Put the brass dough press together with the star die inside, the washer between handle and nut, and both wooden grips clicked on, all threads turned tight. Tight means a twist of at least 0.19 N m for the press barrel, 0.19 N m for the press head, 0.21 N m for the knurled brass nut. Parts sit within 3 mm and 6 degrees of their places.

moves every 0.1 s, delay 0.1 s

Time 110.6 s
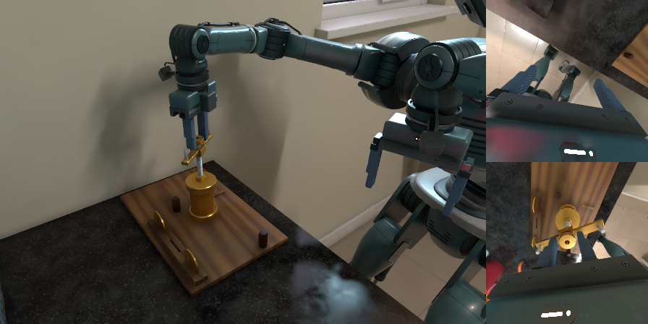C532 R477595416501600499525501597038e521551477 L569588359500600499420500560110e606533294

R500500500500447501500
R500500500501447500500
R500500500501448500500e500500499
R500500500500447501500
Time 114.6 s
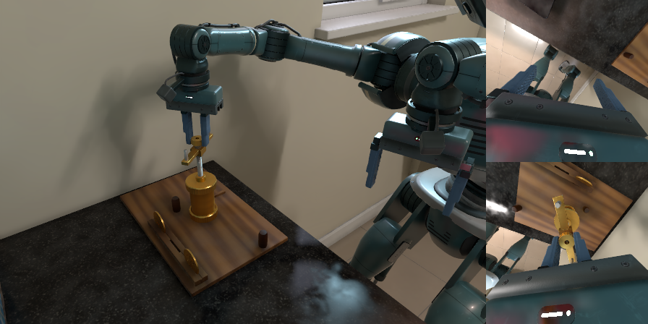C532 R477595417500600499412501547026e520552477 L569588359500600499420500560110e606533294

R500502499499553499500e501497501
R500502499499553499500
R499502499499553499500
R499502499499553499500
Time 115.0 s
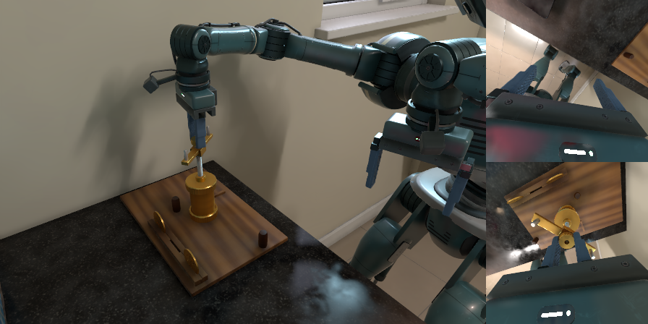C532 R477595417500600499463501593026e521551477 L569588359500600499420500560110e606533294

R500502499499554499500e501497501
R500502499499554499500
R499502499499553500500
R499502500499553500500
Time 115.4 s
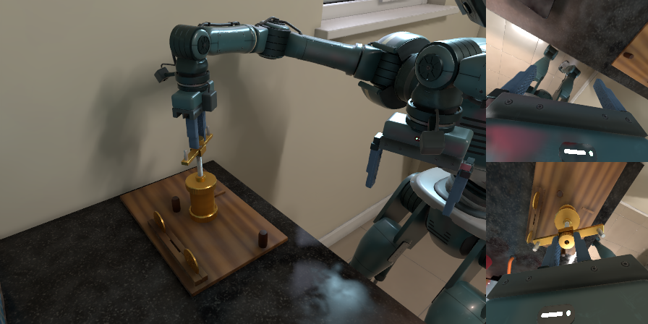C532 R477595417501600500550500587026e521550477 L569588359499600499420500560110e606533294

R499502500498554500500e501496502
R499502500498554500500
R499502500499554500500
R499501500499553500500
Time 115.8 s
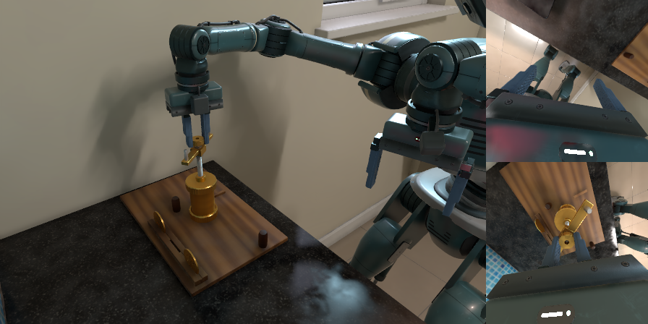C532 R477595417501600499594500534026e521549477 L569588359500600499420500560110e606533294

R500501500499548500500
R500500500499540500500e501496501
R500500500499524500500
hold
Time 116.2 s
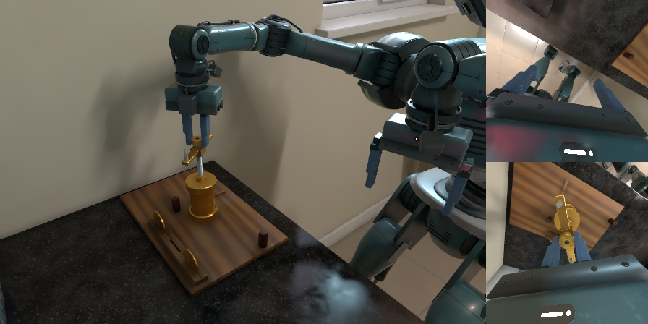C532 R477595416501600499595499467026e521548477 L569588359500600499420500560110e606533294

R500500500500501500500
hold
R500500500500500500512 L500499500
R500500500500499500500 L500493500
R500500500500495500500 L500484500
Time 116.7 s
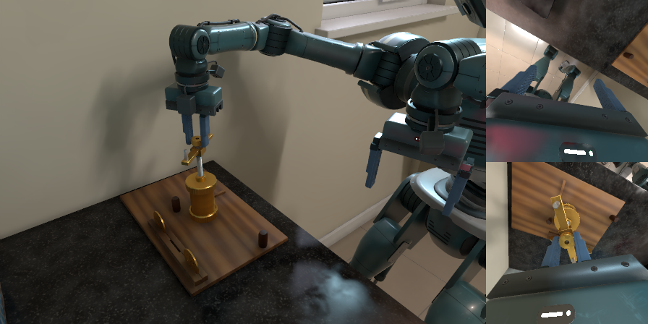C532 R477595416501600499594499467027e521548477 L569588359500600499420500560110e606533294

R500500500500481500500 L499470500
R500500500500467500500 L498461502500499500490
R500500500500456501500 L493466506502496502500e502484508
R500500500500450501500 L487480511504493503500e498488508
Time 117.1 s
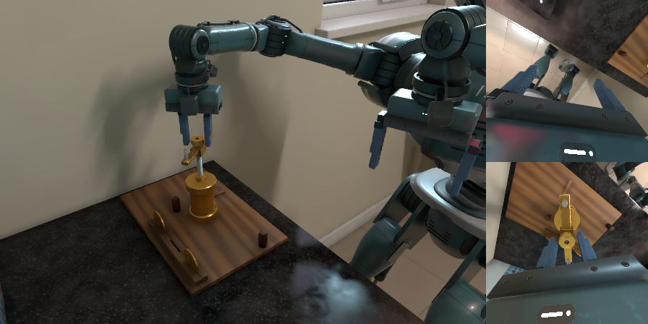C532 R477595416501600498600499502038e521549477 L568574360499600500420499559104e608527297

R500500500501447501500 L478502518506489505500
R500501500501447500500 L470520523508485507500
R500501500500447500500e500501500 L466529526510483507500
R500500500500447500500 L465533528512483507500
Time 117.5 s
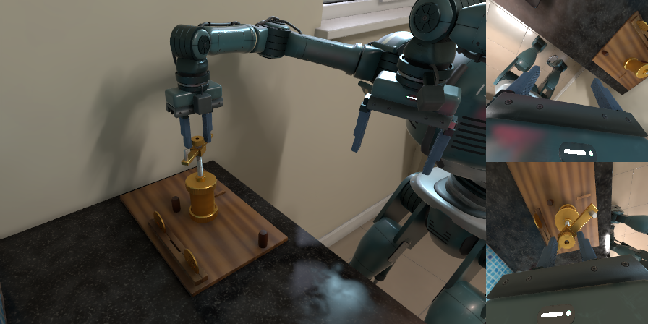C532 R477595417501600499576500565038e521551477 L560575367491599507412489546100e604527299

R500499500500447501500 L465535529513483507500
R500500500500447501500 L465534529513482507500e479512509
R500500500501447501500 L465534529513482506500e479513510
R500500500501447500500 L465534529514483505500e477518512
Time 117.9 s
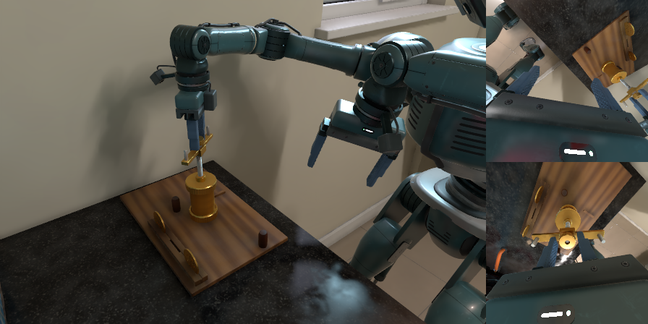C532 R477595417500600498496502600038e521551477 L542591381476595522405473514100e591534305

R500500500501447500500 L464535528515484504500e477522512
R500500500500447500500 L465534528516484504500e478523513
R500500500500447501500 L466533529516484504500
R500500500500447501500 L465533529517484503500
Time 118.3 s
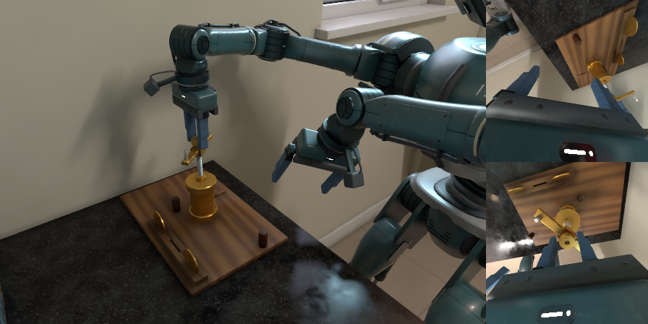C532 R477595416501600498425502566038e520552477 L526606393464586535407467483100e581545311

R500500500501447501500e499500498 L465533528517485502500
R499500500501447501500 L465534528518486502500
R500500500500447500500 L465533528518486502500
R500500500500447500500e500500500 L466532528519487501500
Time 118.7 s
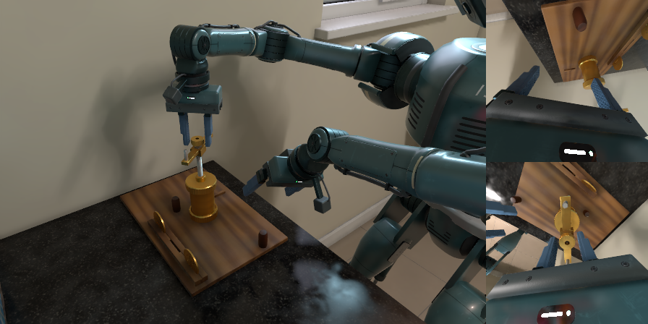C532 R477595416500600498400500492038e520553477 L511620405452575546415473455100e573562319

R500501500501447501500 L466530525519488500500
R500500500501447501500 L466527519519488500500
R500500500500447500500 L467518504518489500500e501534511
R500500500500447500500 L469509489516491500500e503519503
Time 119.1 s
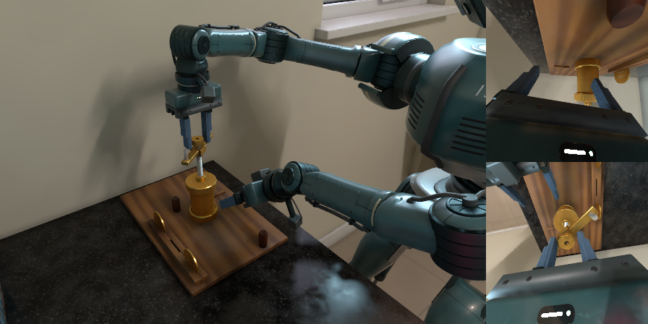C532 R477595417501600499436499423038e520554477 L496633414443561555425488435100e571581326

R500500500500447501500 L476503484512494500500
R500500500500447501500 L484500486508496500500
R500500500501447501500e501499501 L492499492504498500500
R500500500501448501500
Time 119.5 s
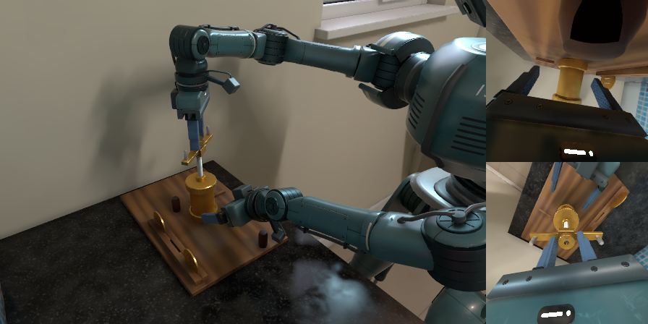C532 R477595417501600498501498400038e520555477 L487634409438552559430499428100e572582326

R500499499500453500500
R500500500500460500462
R500500500500475500500
R500500500500490500500
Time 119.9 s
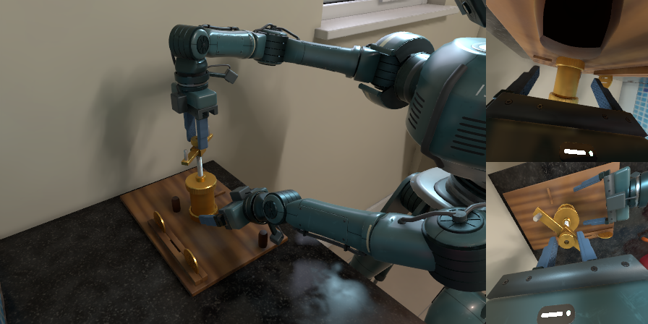C532 R477595416501600498569498428034e520555477 L486634408438551559431500428100e572582326

R500500500500499500500
R500500500500505500500
R500501500500518500500e501496501
R500502500500533500500
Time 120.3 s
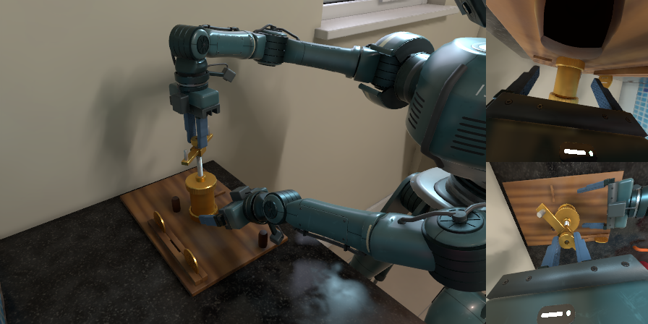C532 R477595416501600498568498426026e520554477 L486634408438551559431500428100e572582326

R500502500500545500500
R500502500500551499500
R501502500499553499500e500499501
R501502499499553499500
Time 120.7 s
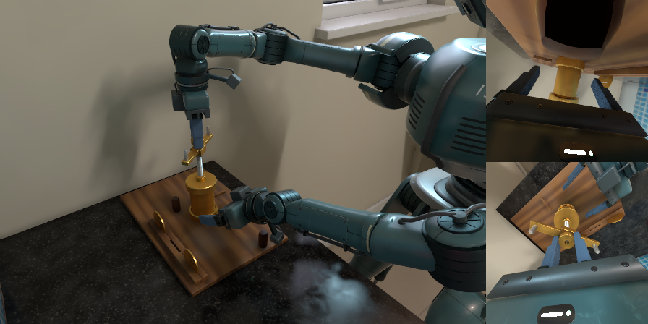C532 R477595417500600499516499401026e520554477 L486634408438551559431500428100e572582326

R500502499499553499500
R500502499499553499500e500500500
R501502499499554499500
R500502499499554500500
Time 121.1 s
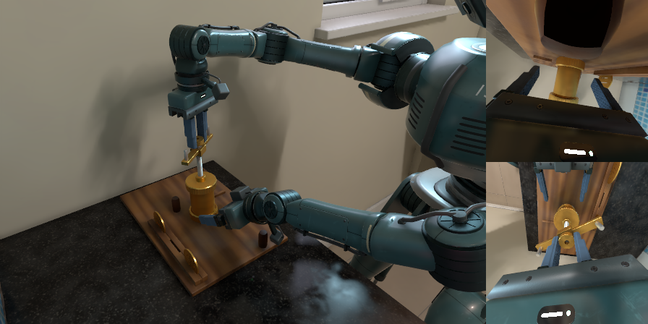C532 R477595417500600499432500426026e520554477 L486634408438551559431500428100e572582326

R500502499499553500500e501498502
R500502499498553500500
R500502499498554500500
R500502499499554500500e501499502
